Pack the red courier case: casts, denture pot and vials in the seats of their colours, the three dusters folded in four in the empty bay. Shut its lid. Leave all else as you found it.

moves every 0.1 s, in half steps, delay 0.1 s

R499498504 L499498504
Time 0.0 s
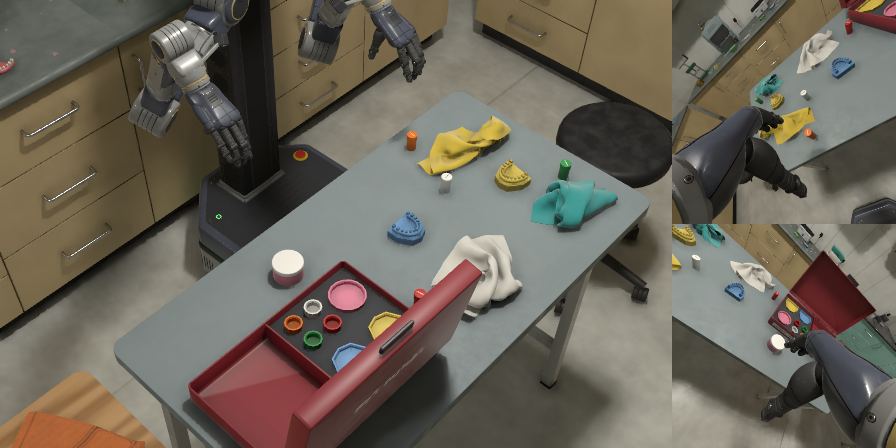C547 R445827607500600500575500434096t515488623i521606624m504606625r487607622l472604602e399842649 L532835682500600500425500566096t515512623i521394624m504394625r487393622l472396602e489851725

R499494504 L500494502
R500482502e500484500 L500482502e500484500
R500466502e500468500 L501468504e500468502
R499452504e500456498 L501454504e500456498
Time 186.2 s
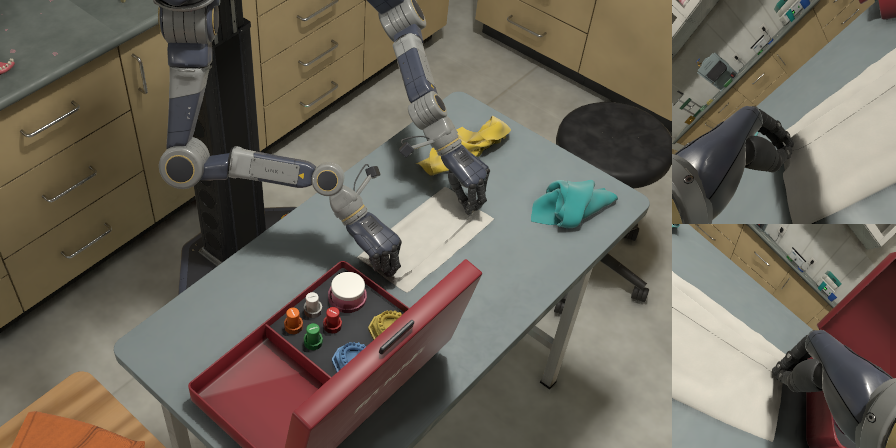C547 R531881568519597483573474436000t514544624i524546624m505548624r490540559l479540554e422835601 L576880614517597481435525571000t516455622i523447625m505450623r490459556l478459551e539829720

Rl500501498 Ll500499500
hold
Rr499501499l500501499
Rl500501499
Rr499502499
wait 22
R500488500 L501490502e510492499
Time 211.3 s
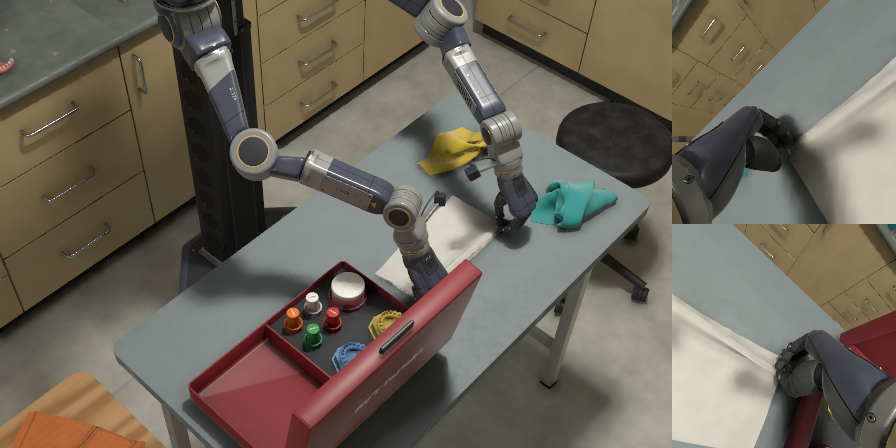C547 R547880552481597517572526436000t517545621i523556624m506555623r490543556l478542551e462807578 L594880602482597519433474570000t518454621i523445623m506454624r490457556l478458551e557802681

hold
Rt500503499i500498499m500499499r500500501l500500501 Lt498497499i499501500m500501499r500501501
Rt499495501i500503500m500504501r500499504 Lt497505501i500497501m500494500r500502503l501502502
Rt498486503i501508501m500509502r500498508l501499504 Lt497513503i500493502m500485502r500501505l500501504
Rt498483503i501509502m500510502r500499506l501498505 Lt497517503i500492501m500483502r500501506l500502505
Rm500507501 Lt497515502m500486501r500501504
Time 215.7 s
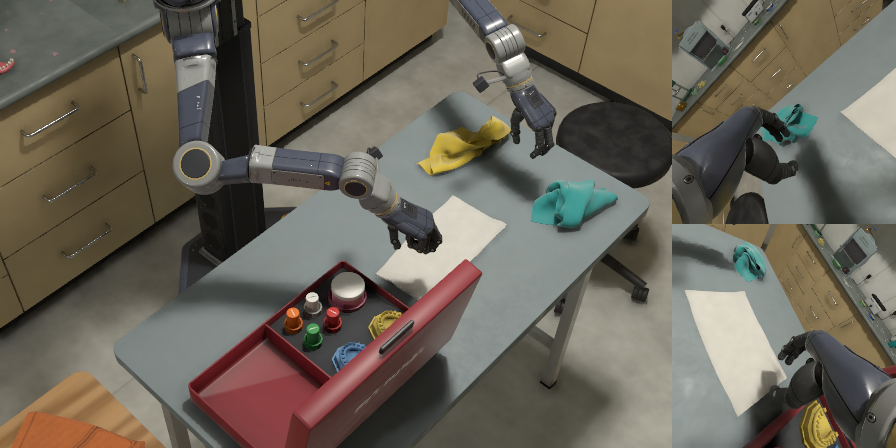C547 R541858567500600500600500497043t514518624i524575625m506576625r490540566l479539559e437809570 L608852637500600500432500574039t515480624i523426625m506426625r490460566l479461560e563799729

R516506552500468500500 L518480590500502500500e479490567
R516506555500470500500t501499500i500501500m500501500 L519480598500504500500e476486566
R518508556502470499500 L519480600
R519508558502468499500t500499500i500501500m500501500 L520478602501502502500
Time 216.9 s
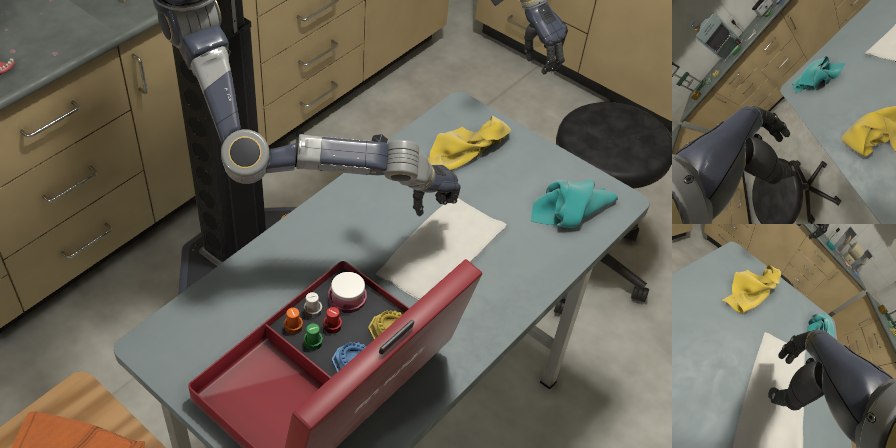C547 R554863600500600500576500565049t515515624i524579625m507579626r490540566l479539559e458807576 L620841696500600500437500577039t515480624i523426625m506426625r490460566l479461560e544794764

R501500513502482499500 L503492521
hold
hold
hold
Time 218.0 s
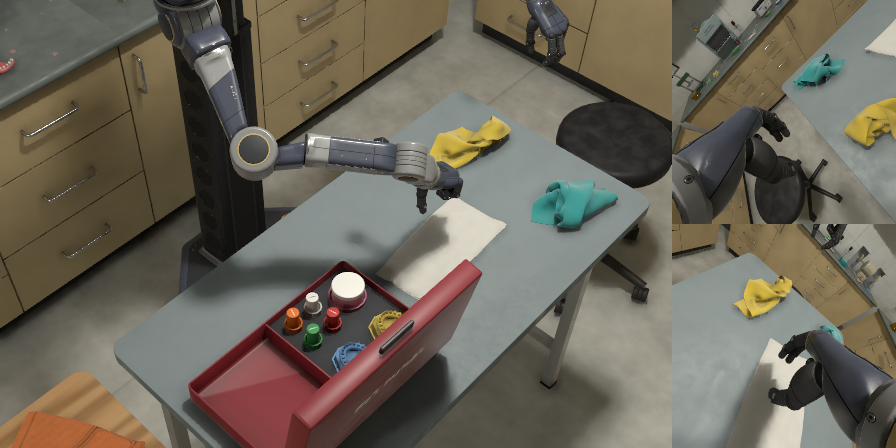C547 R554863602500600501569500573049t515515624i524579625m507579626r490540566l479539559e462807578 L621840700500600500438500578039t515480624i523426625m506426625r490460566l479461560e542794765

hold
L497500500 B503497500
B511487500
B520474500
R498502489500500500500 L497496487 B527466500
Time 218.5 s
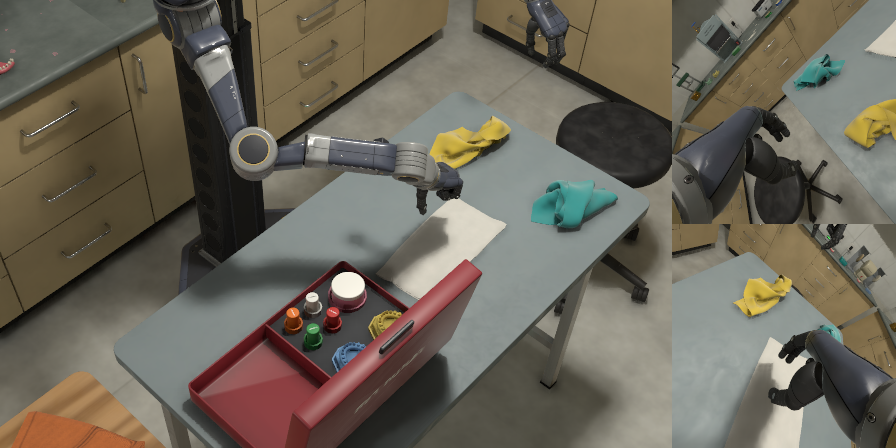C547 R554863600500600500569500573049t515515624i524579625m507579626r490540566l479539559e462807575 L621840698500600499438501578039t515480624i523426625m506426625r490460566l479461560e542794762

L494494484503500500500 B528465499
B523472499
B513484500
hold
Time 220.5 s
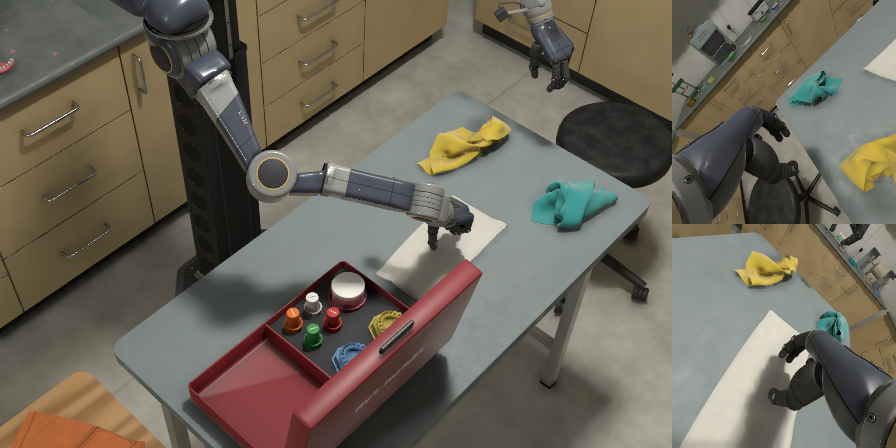C547 R560876587500600499562501578051t515514624i524580625m507580626r490540566l479539559e471809564 L620840677500600500438500578039t515480624i523426625m506426625r490460566l479461560e542794743

R496520498
R497516500
R498512501
R498506501
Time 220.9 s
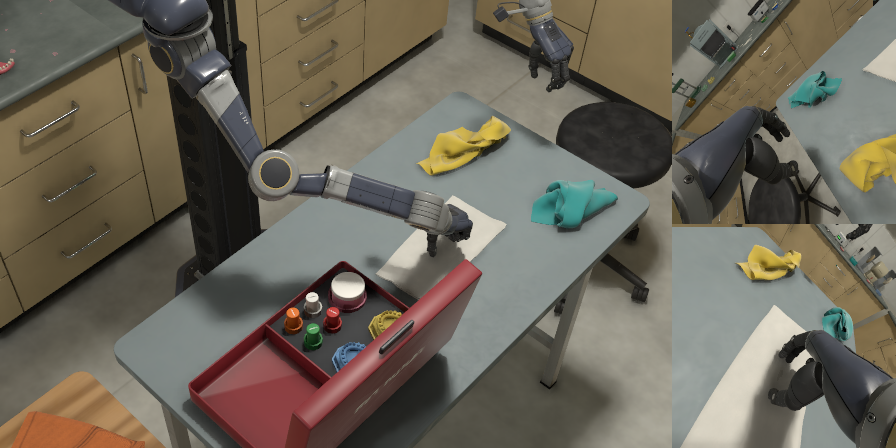C547 R560881587500600500562500578051t515514624i524580625m507580626r490540566l479539559e472810567 L620840677500600500438500578039t515480624i523426625m506426625r490460566l479461560e542794743

hold
Rm500501500
Rm499502500
Rt500505500i500496500m500497500
Rt500508499r500500499
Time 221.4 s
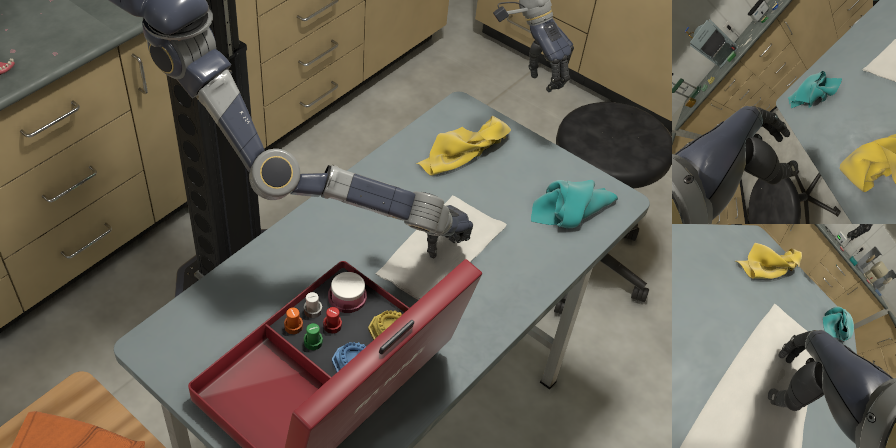C547 R560882587500600500562500578052t515513624i524580625m506580625r490540566l479539559e472810567 L620840677500600500438500578039t515480624i523426625m506426625r490460566l479461560e542794743

Rt501516498i499493500m500492499r500500497l500500498
Rt502522496i499490499m499489498
Rt501518496i499490498m499490497r500500497l501500497
Rt501514497i499490498m500491498r500500497
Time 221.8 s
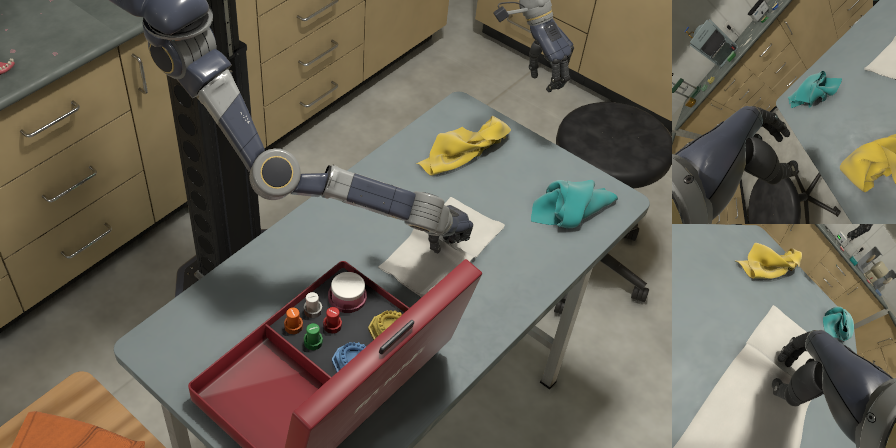C547 R560882587500600500562500578023t516532622i523570625m506569624r490540563l479539558e472810567 L620840677500600500438500578039t515480624i523426625m506426625r490460566l479461560e542794743

Ri500492499m500493499r500500497l501501498
Rt500506499i500494500m500494500r500500497l500500498
Rt500506499i500494500m500495500r500500497l500500498
Rt500506498i499494499m500495499l500500498
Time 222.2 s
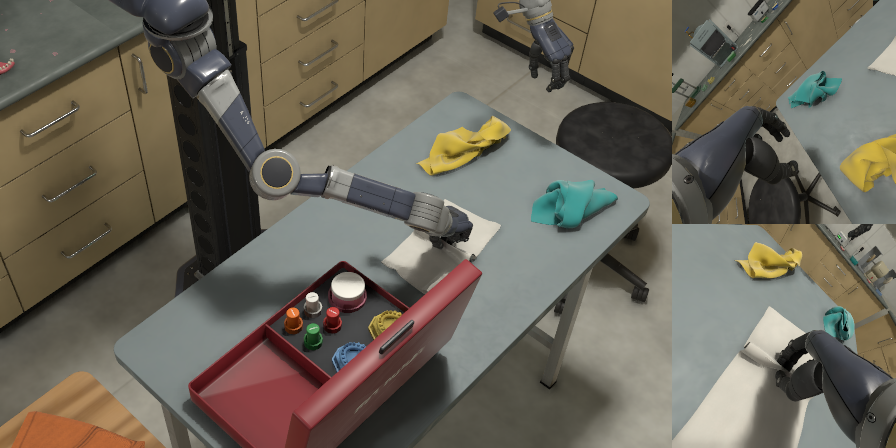C547 R560882587500600500562500578004t517542620i523562624m506561622r490540560l479540555e472810567 L620840677500600500438500578039t515480624i523426625m506426625r490460566l479461560e542794743

R497498500t500507498i499494499m500494499r500501498l500501498
Rt501507498i499494498m500494499l500501498
R497496500i500494499r500501499
Rt501508497i500493498m500494498r499501499l500501499
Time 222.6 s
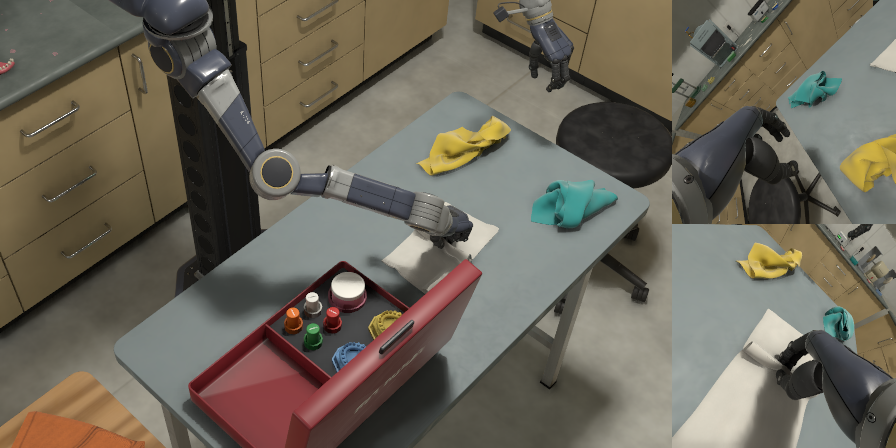C547 R560882587500600500562500578000t516544620i523559624m506558623r490541558l479540552e472810567 L620840677500600500438500578039t515480624i523426625m506426625r490460566l479461560e542794743

Rt501509497i499492498m500493498
Rr500501499l500501499
Rt501510497r500501499
Rt501511496i499492497m499493497r500502499
Ri499491497m499492497
R497498500
R497484500
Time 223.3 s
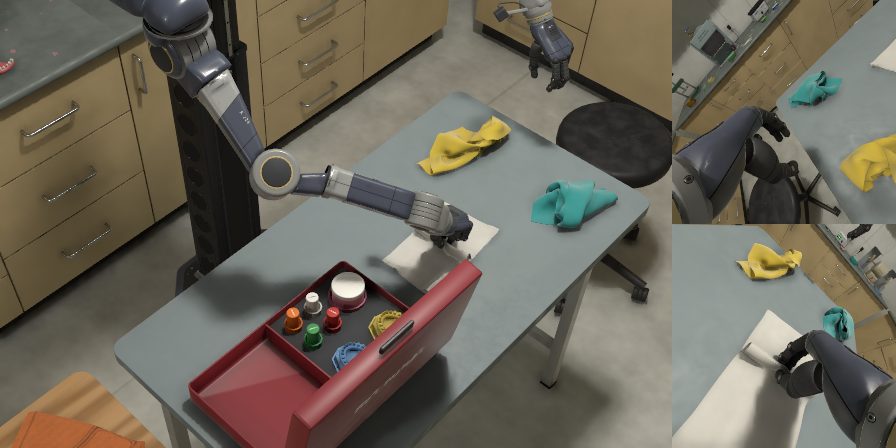C547 R560881587500600500562500578000t517543621i523558625m506557624r490543556l478542551e472810567 L620840677500600500438500578039t515480624i523426625m506426625r490460566l479461560e542794743

R496466501t500512496
R497448500e496480477
R496442498i499491497m500492496
R496446498t500512495i498490497
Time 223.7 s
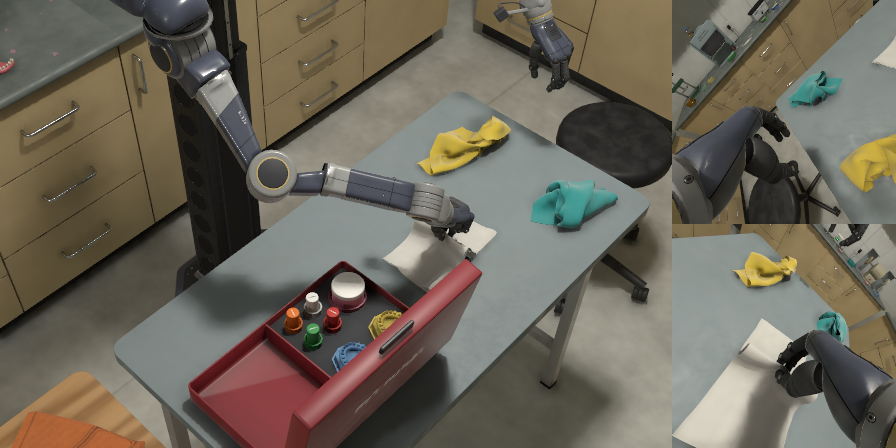C547 R560873587500600500562500578000t517544622i523558625m506556624r490543556l478542551e471808564 L620840677500600500438500578039t515480624i523426625m506426625r490460566l479461560e542794743

R497458500t500513494
R498476501m499491496
Ri499490496
hold
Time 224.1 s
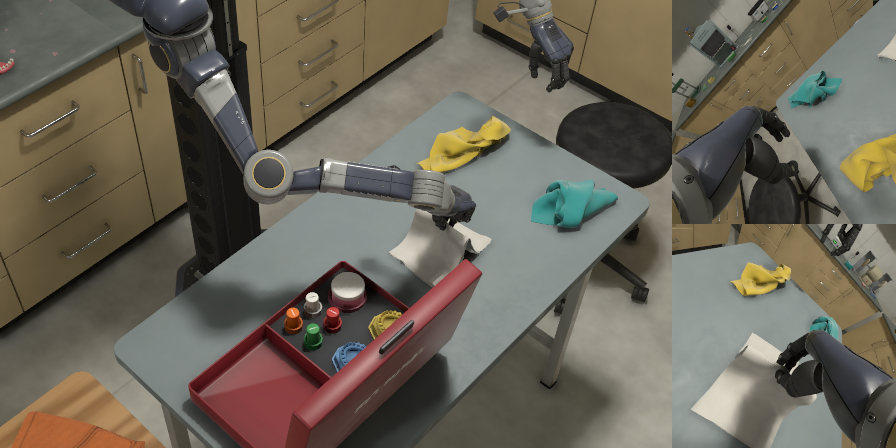C547 R560866587500600500563500578000t517543622i523558625m506556624r490543556l478542551e470806561 L620840677500600500438500578039t515480624i523426625m506426625r490460566l479461560e542794743

R497498500
hold
hold
R497496500
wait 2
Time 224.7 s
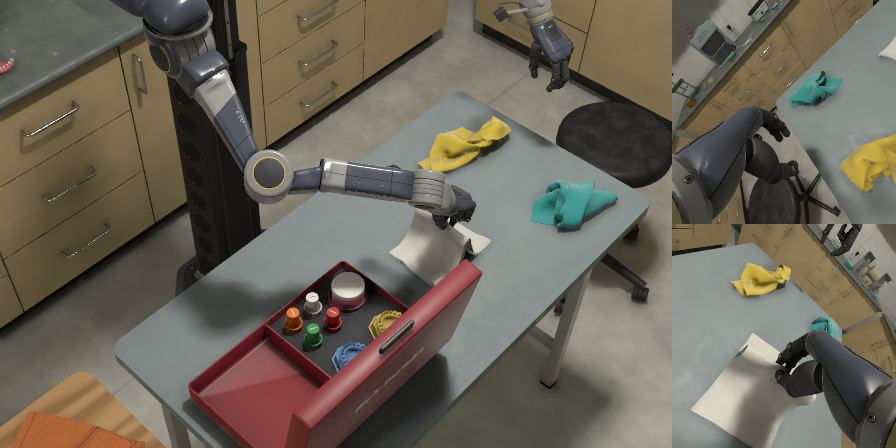C547 R560866587500600500562500578000t517543622i524557625m506556624r490543556l478542551e470805561 L620840677500600500438500578039t515480624i523426625m506426625r490460566l479461560e542794743

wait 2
R494476500
R492450499
R490430498e496472477
R487420498e496466474
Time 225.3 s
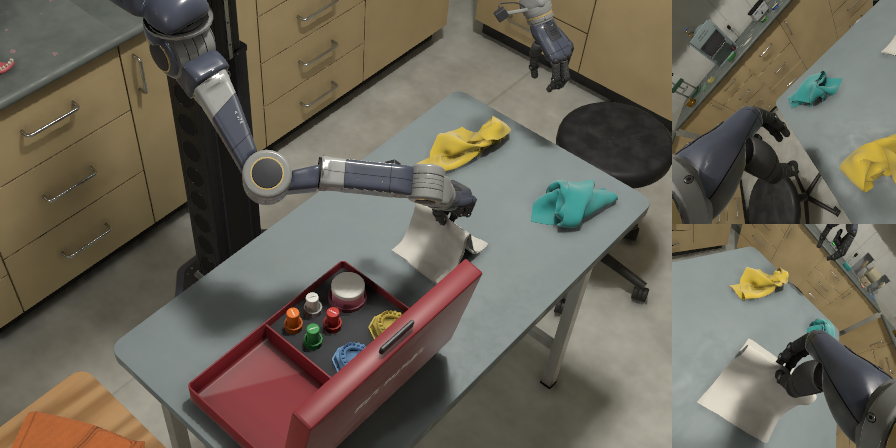C547 R559861587500600500562500578000t517543622i524557625m506556624r490543556l478542551e469804559 L620840677500600500438500578039t515480624i523426625m506426625r490460566l479461560e542794743

R486418496
R485424498
R474438488500510500500
R460452479500520500500
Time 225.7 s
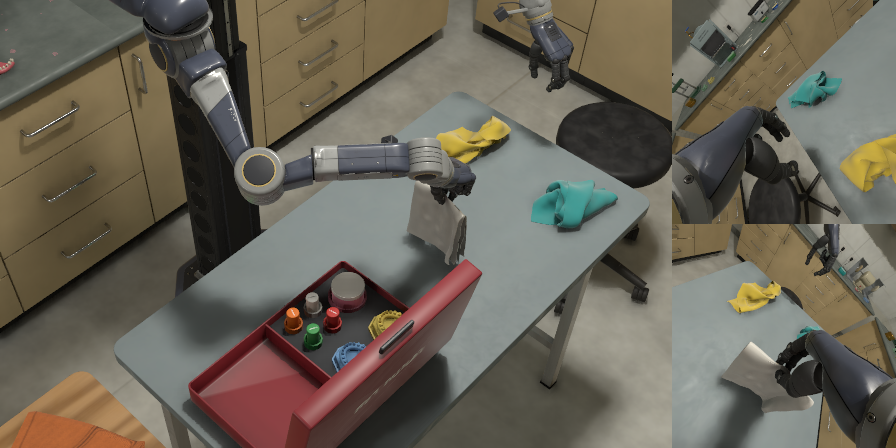C547 R557844586500600500563500578000t517543622i524557625m506556624r490543556l478542551e467798554 L620840677500600500438500578039t515480624i523426625m506426625r490460566l479461560e542794743

R445460468500522500500e443494465
R437462462501522502500e436494466
R432466459501524502500e431498470
R430470457500524500500e428502476
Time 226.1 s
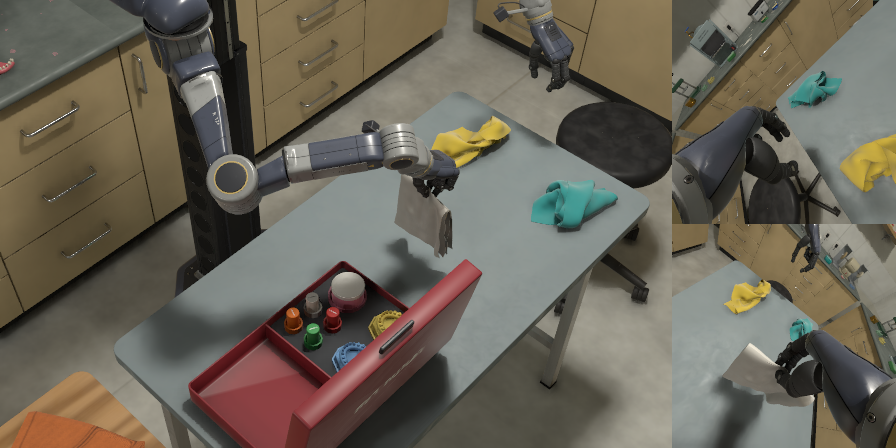C547 R547834580500600500574500567000t517543622i524557625m506556624r490543556l478542551e454796546 L620840677500600500438500578039t515480624i523426625m506426625r490460566l479461560e542794743

R430474457500522500500e426504483
R433480458501522502500e428504488
R436490458501524502500e431508494
R437498459500526500500e432510499
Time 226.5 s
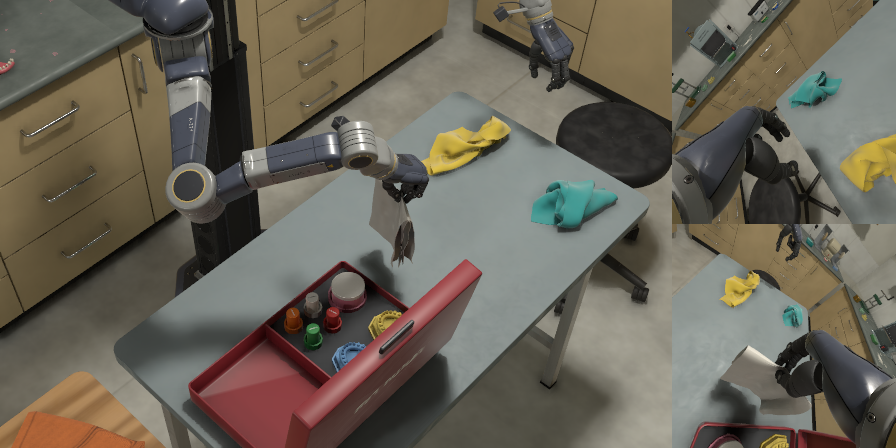C547 R532828570501600500585500552000t517544622i524557625m506556624r490543556l478542551e437797542 L620840677500600500438500578039t515480624i523426625m506426625r490460566l479461560e542794743

R439500461498526501500
R439498461498526501500
R440498459500526500500
R440500459501526502500
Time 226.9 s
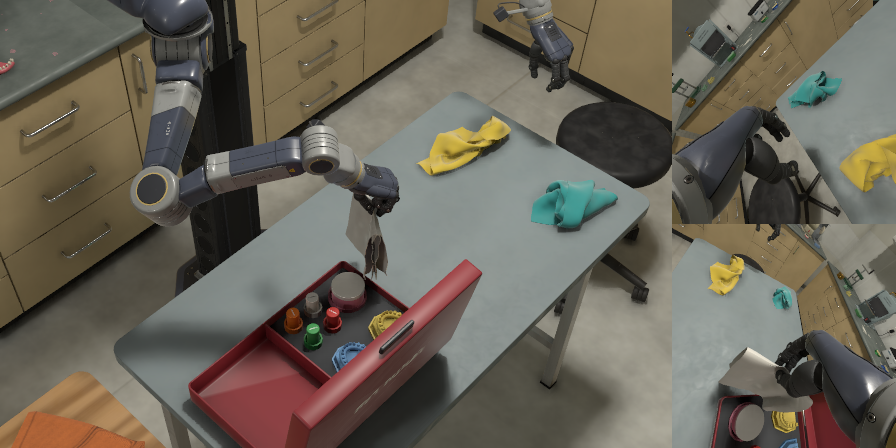C547 R519828561500600500594500534000t516544622i524557625m506556624r490543556l478542551e422800543 L620840677500600500438500578039t515480624i523426625m506426625r490460566l479461560e542794743

R442500461501526502500
R443500460500526500500t501513495e439504519
R442500461500526500500
R440498459498526501500
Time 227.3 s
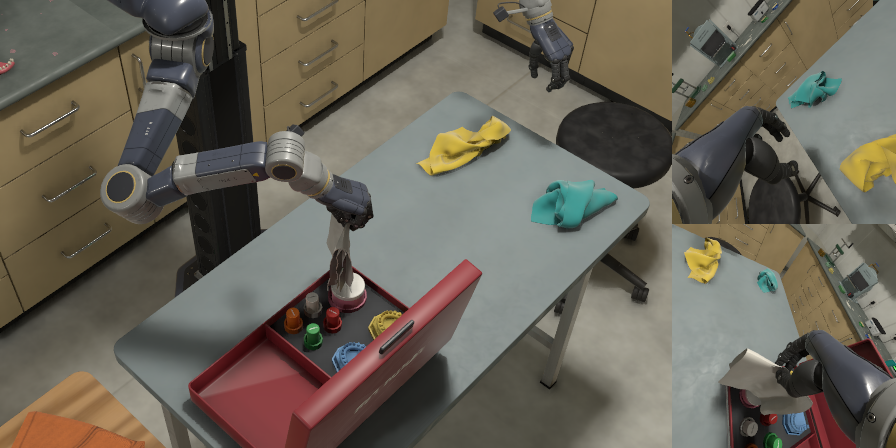C547 R506828552500600500599500515000t516544622i524557625m506556624r490543556l478542551e408803547 L620840677500600500438500578039t515480624i523426625m506426625r490460566l479461560e542794743

R440498459498526501500
R442500461500526500500i498490496m500491496
R443500462500526500500e454504530
R442498461500528500500e456500528
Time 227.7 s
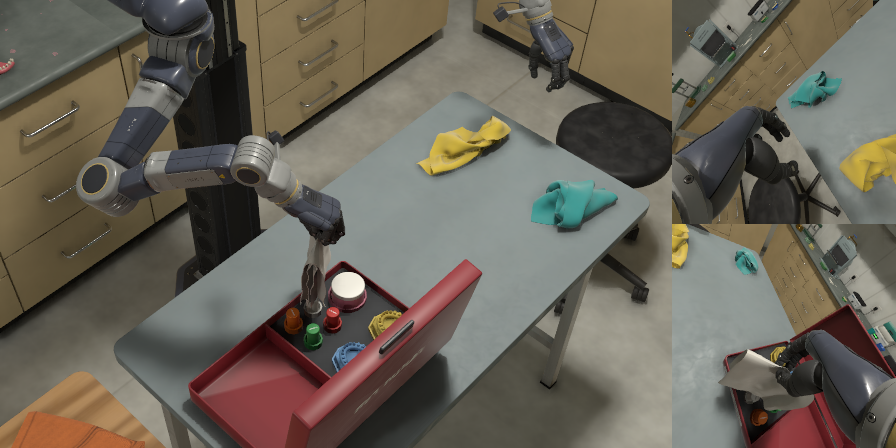C547 R494828543500600500600500494000t516544622i524557625m506556625r490543556l478542551e396805553 L620840677500600500438500578039t515480624i523426625m506426625r490460566l479461560e542794743

R440498462500528500500t501514494
R439500464501526502500
R439502464500524503500
R437506465498524501500
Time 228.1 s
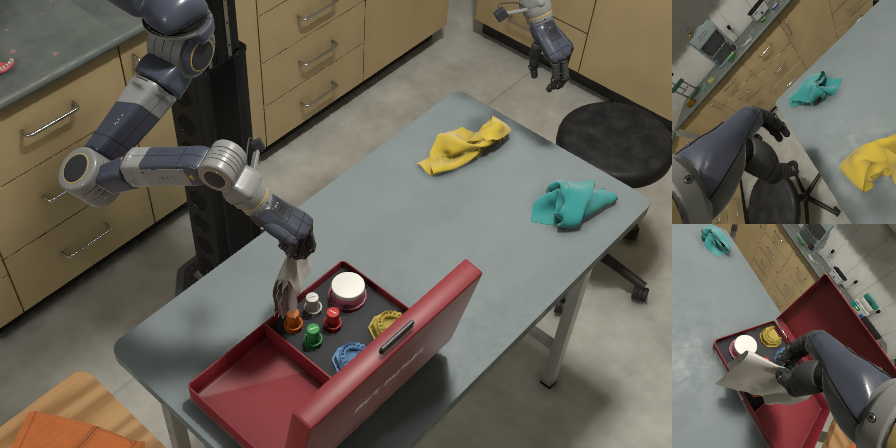C547 R481828535500600500597500474000t516544622i525557625m506556625r490543556l478542551e386806561 L620840677500600500438500578039t515480624i523426625m506426625r490460566l479461560e542794743

R433510466500524500500e465508545
R430512466500524500500e467506545
R431514467500524500500e472510544
R433516469500524500500e476512542
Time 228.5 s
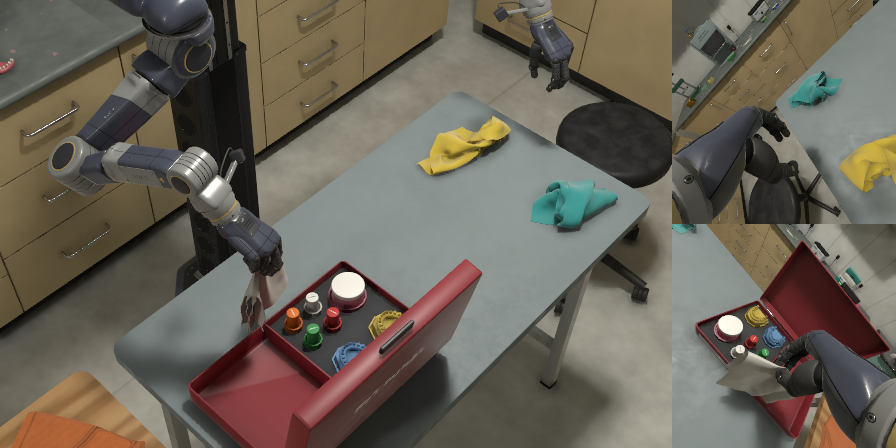C547 R466830527500600500590500456000t516544622i525557625m506556625r490543556l478542551e379808570 L620840677500600500438500578039t515480624i523426625m506426625r490460566l479461560e542794742

R435518469498526501500e482510540
R440518471498526501500
R445518474500524500500e499522535
R453520477500522500500e532556536
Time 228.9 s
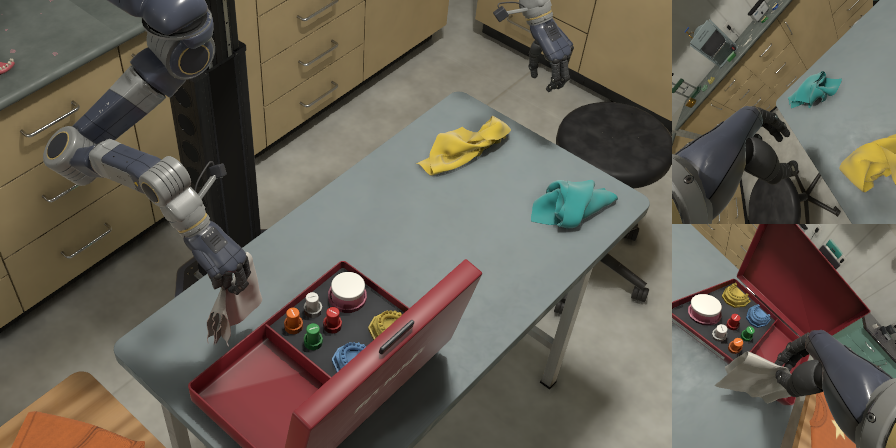C547 R453834520500600500580500440000t516544622i525557625m506556625r490543556l478542551e375811580 L620840677500600500438500578039t515480624i523426625m506426625r490460566l479461560e542794742

R464528481500514500500e552570534
R474536486e552558529
R481538490e542542524
R485532495e533530519
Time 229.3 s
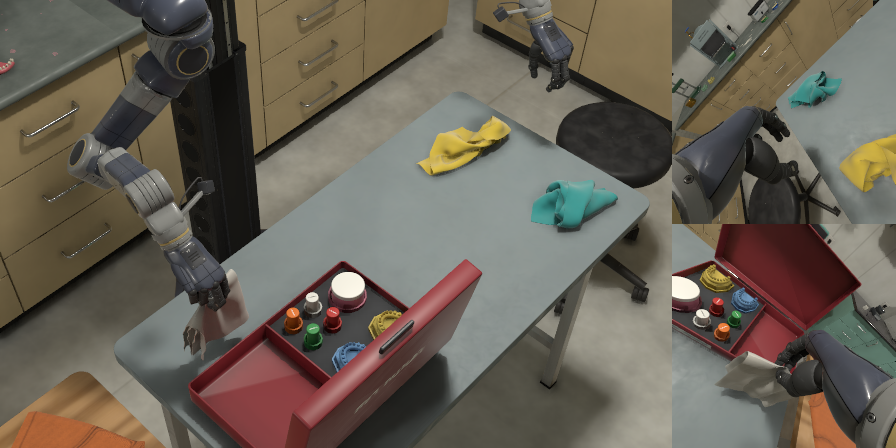C547 R445841515501600500573500432000t516544622i525557625m506556625r490543556l478542551e383823587 L620840677500600500438500578039t515480624i523426625m506426625r490460566l479461560e542794742

R490518498e518516508
Re506504500
hold
hold
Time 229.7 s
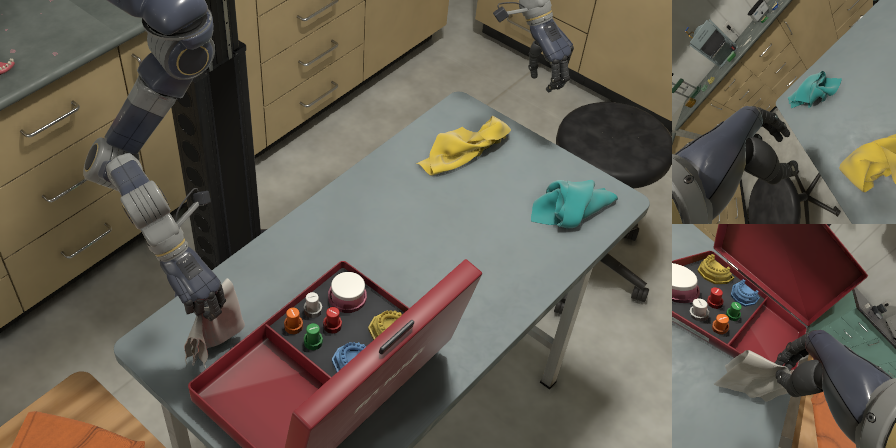C547 R443845514500600500573500432000t516544622i525557625m506556625r490543556l478542551e387828590 L620840677500600500438500578039t515480624i523426625m506426625r490460566l479461560e542794742

hold
hold
hold
hold
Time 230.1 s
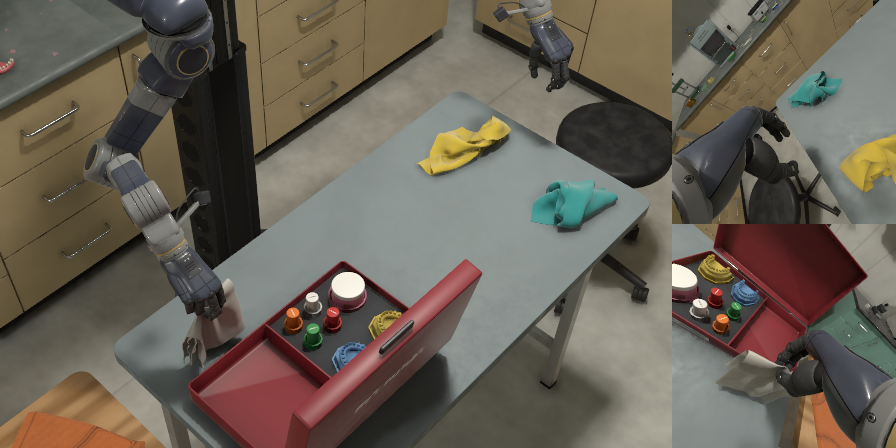C547 R443845514500600500573500432000t516544622i525557625m506556625r490543556l478542551e387828590 L620840677500600500438500578039t515480624i523426625m506426625r490460566l479461560e542794742

hold
hold
hold
hold
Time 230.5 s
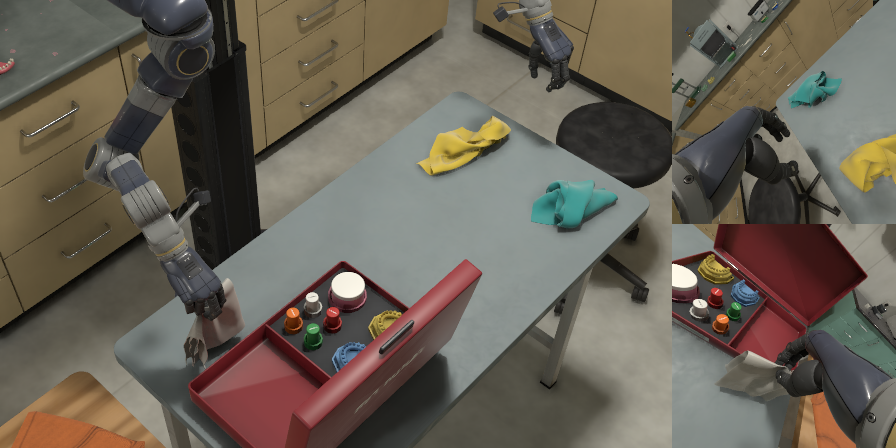C547 R443845514500600500573500432000t516544622i525557625m506556625r490543556l478542551e387827590 L620840677500600500438500578039t515480624i523426625m506426625r490460566l479461560e542794742

hold
hold
hold
hold
hold
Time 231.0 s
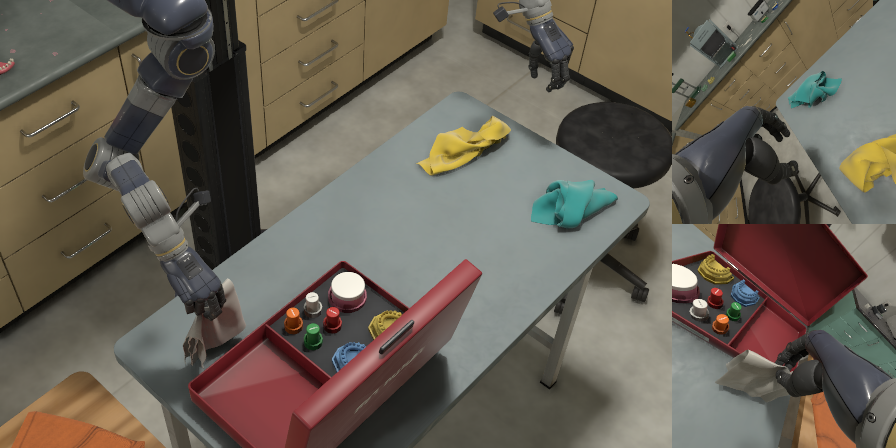C547 R443845514500600500573500432000t516544622i525557625m506556625r490543556l478542551e387827590 L620840677500600500438500578039t515480624i523426625m506426625r490460566l479461560e542794742

hold
hold
R514504488e517504485
R530508474e532510472
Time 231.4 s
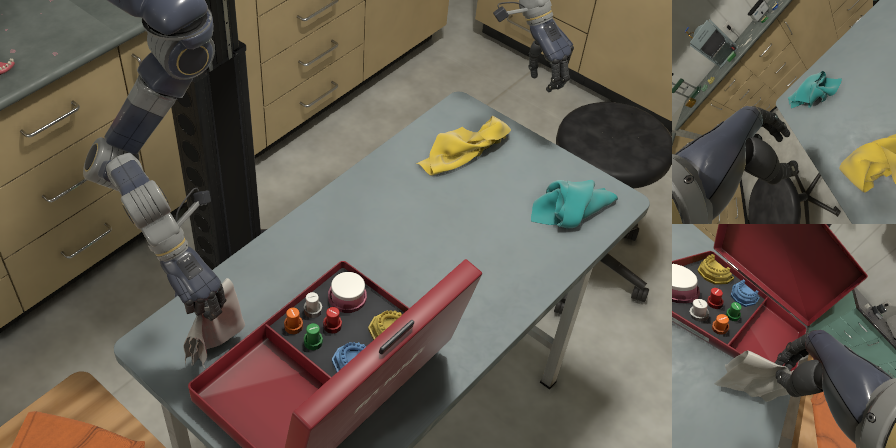C547 R443845514500600500573500432000t516544622i525557625m506556625r490543556l478542551e387827590 L620840677500600500438500578039t515480624i523426625m506426625r490460566l479461560e542794742

R539514466e541510464
R542518463e535506464
R538526467
R530534471
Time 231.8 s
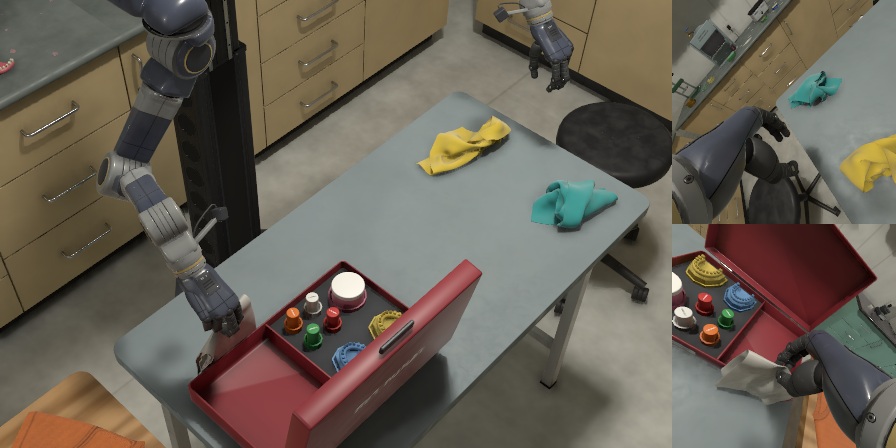C547 R452849506500600500573500432000t516544622i525557625m506556625r490543556l478542551e395829583 L620840677500600501438499578039t515480624i523426625m506426625r490460566l479461560e542794742

R526542475
R527548476
R527548476
R526546475
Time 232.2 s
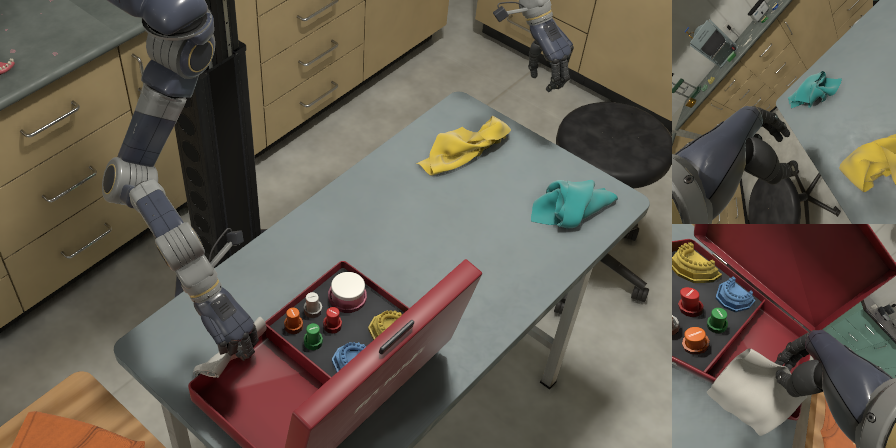C547 R459859500500600500573500432000t516544622i525557625m506556625r490543556l478542551e398829579 L620840677500600500438500578039t515480624i523426625m506426625r490460566l479461560e542794743

R527540473500500503500
R529536475
R529532472501502502500
R529532472503502503500
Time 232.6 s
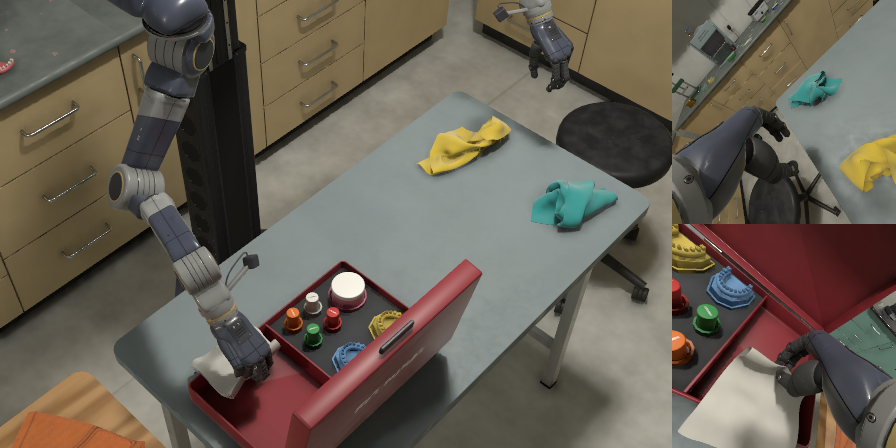C547 R465868495498600501573502432000t516544622i525557625m506556625r490543556l478542551e402828574 L620840677500600500438500578039t515480624i523426625m506426625r490460566l479461560e542794743

R530530474503500503500e518480460
R530526471503500503500
R533520468503500503500
R536516468501500502500
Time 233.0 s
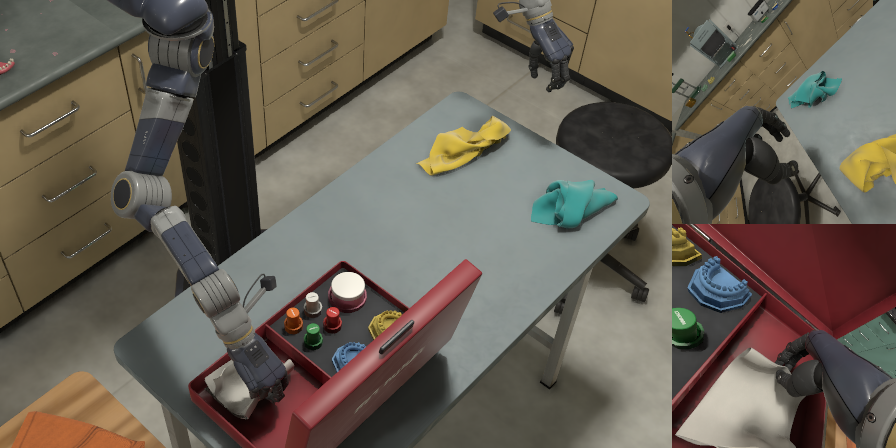C547 R472874488495600504573506432000t516544622i525557625m506556625r490543556l478542551e407824565 L620840677500600500438500578039t515480624i523426625m506426625r490460566l479461560e542794743

R535512467501500502500
R533510468503500503500
R530504471
R527502476
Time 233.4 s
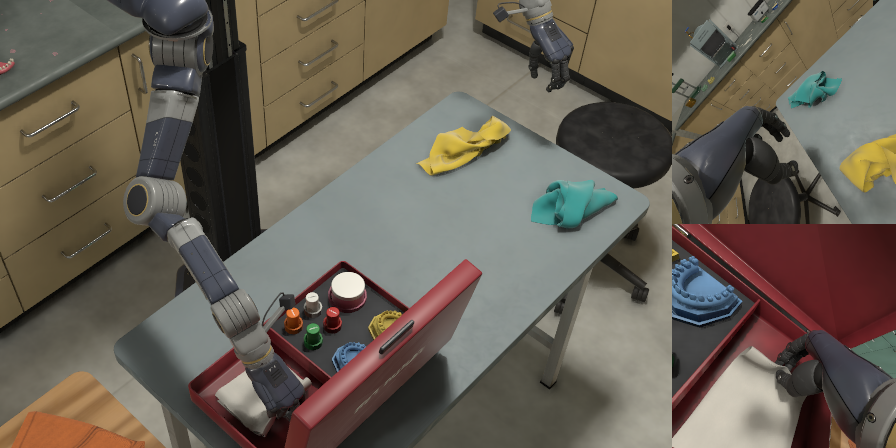C547 R480877481493600507573509432000t516544622i525557625m506556625r490543556l478542551e416819556 L620840677500600500438500578039t515480624i523426625m506426625r490460566l479461560e542794743

R520500480
R515500487
R509498492
hold
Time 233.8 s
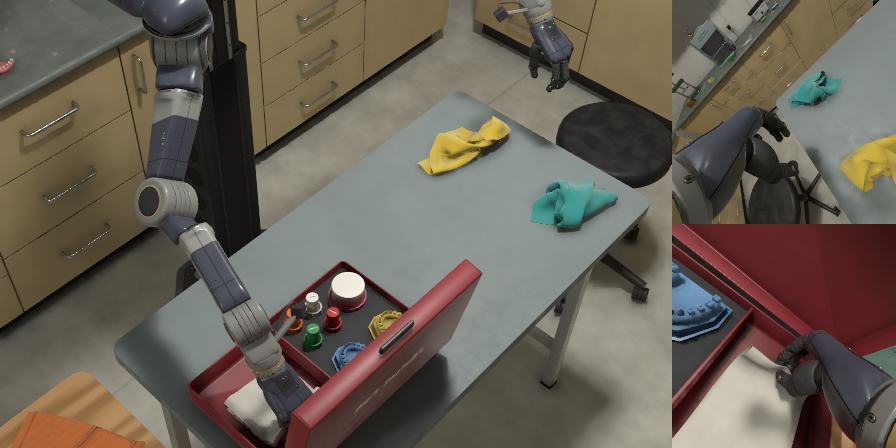C547 R485878477493600506573509432000t516544622i525557625m506556625r490543556l478542551e422815552 L620840677500600500438500578039t515480624i523426625m506426625r490460566l479461560e542794743

hold
hold
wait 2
R496502501
hold
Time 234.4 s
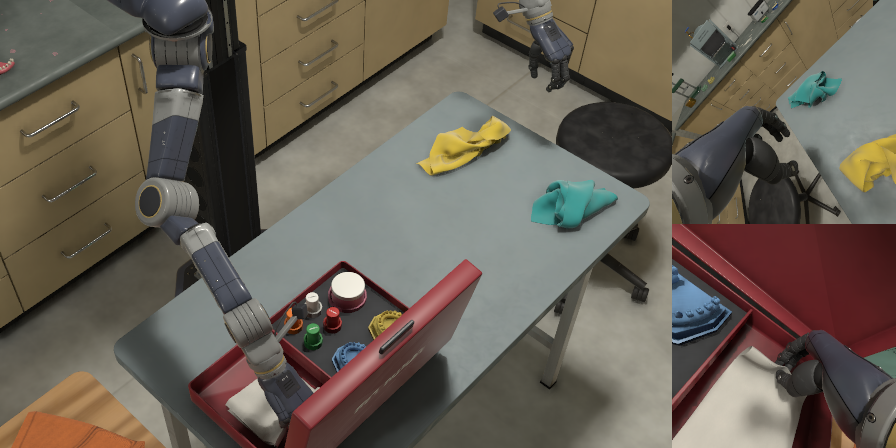C547 R485878477493600506573509432000t516544622i525557625m506556625r490543556l478542551e423815552 L620840677500600500438500578039t515480624i523426625m506426625r490460566l479461560e542794743

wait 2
Rt501511495i497492497m499492496r500500501l500500501
Rt500499499i498500499m500500498r500499502l500500503
Rt500486502i499508500m500509500r500499505l501498506
Rt500482503i500511501m500512501r500498505l501498507
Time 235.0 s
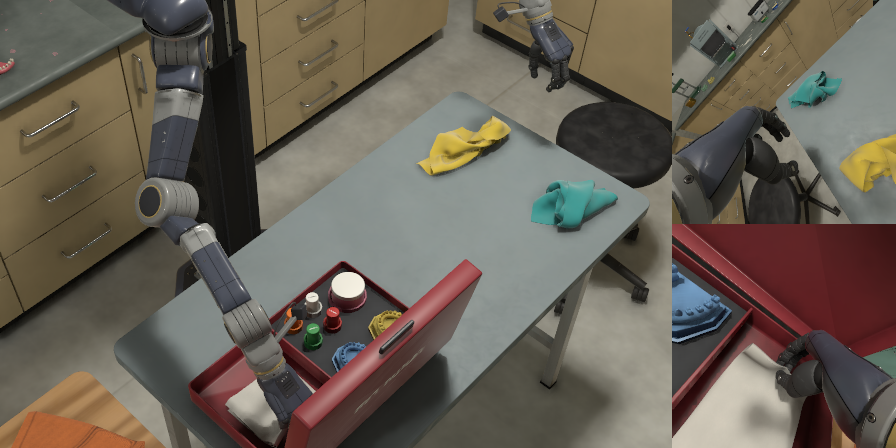C547 R485878477493600506573509432000t516542622i523558625m506557624r490542558l478542553e422815552 L620840677500600500438500578039t515480624i523426625m506426625r490460566l479461560e542794743

Rt499484502i501510501m500511501
Rt499492501r500500502l500499503
Rt500498500i500501500m500501500r500500502
Rr500500502
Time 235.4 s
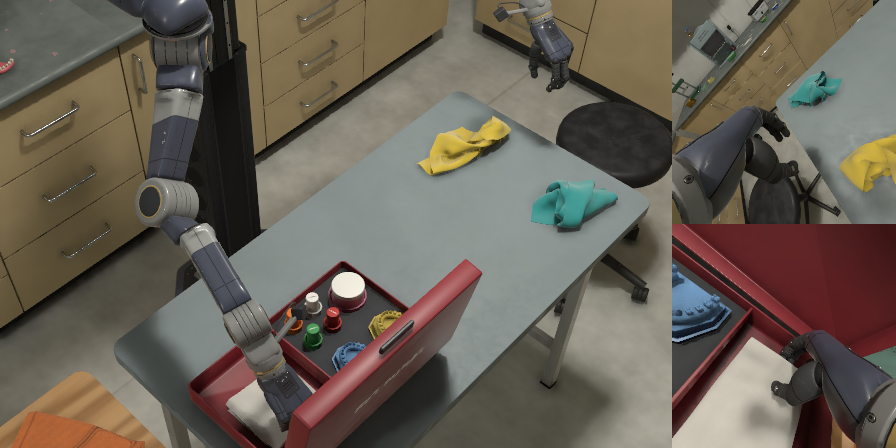C547 R485878477493600506573509432029t515525624i524569625m506569625r490541563l478539559e422815552 L620840677500600500438500578039t515480624i523426625m506426625r490460566l479461560e542794743

Rr500500502
Rr500500502
hold
Rr500499501
hold
R500494500497500497500
R502488499495500494500
R500484497493500492500
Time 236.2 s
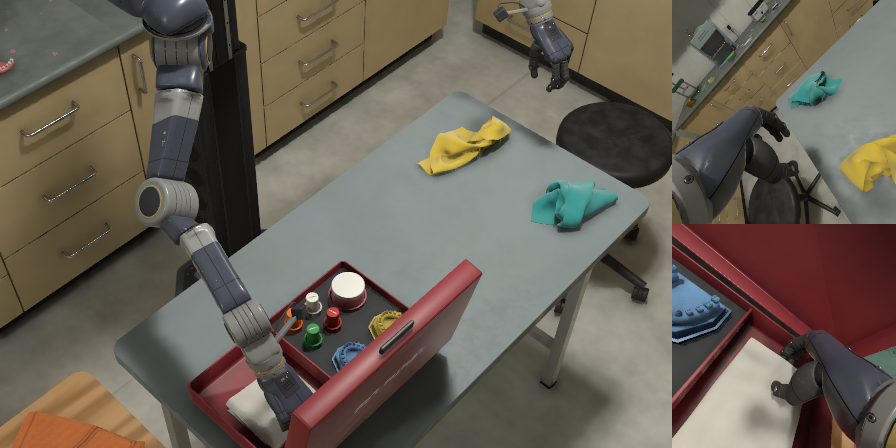C547 R485877476494600505573508432028t515525624i524568625m506568625r490540566l478539559e422815552 L620840677500600500438500578039t515480624i523426625m506426625r490460566l479461560e542794743

R502478499492500491500
R498468501493500492500
R495452507495498494500e474500504
R492442512495496494500e470498505
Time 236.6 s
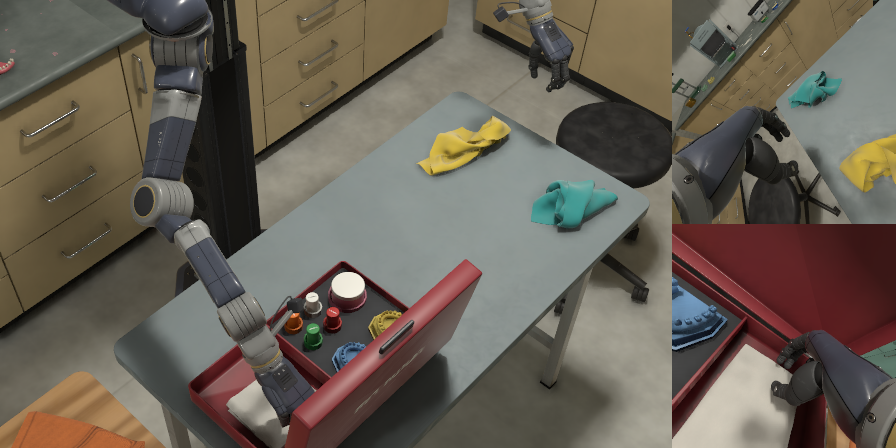C547 R486873476500600500573500432028t515525624i524568625m506568625r490540566l478539559e419817554 L620840677500600500438500578039t515480624i523426625m506426625r490460566l479461560e542794743

R489436515495494494500
R491440524497494497500
R496450538500494500500
R502456554501492502500
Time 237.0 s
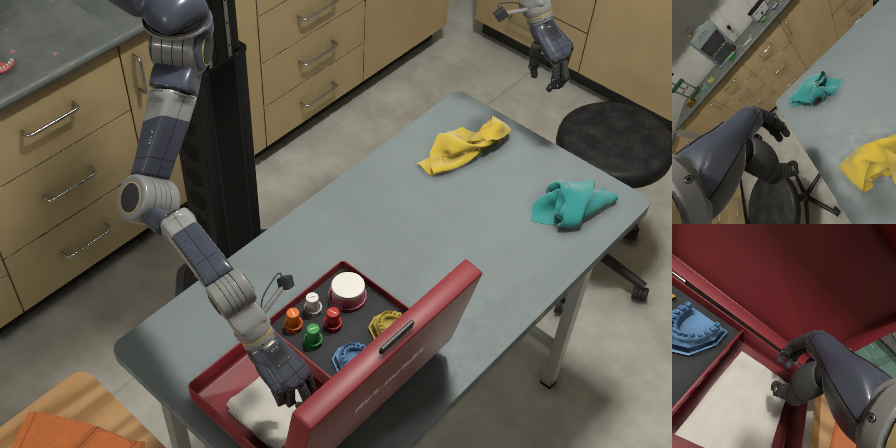C547 R484859479504600496575495435028t515525624i524568625m506568625r490540566l478539559e412817556 L620840677500600500438500578039t515480624i523426625m506426625r490460566l479461560e542794743

R506456567503492503500
R506458577503494503500
R509460580503492503500e483510517
R509464580504492502500e486506512
